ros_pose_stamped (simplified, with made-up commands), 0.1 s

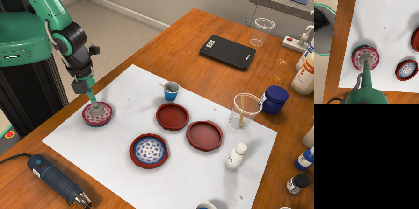R 266 335 16, 8 14 -99, 36 92 16, 40. Camera 770 396 615, -64 17 -75, 19 98 6
pose: {position: {x: 0.2661, y: 0.3347, z: 0.0160}, orientation: {x: 0.186, y: 0.979, z: 0.075, w: 0.027}}
gripper: {position: 0.0400}

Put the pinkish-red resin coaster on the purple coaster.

pose: {position: {x: 0.2665, y: 0.3337, z: 0.0314}, orientation: {x: 0.186, y: 0.979, z: 0.076, w: 0.027}}
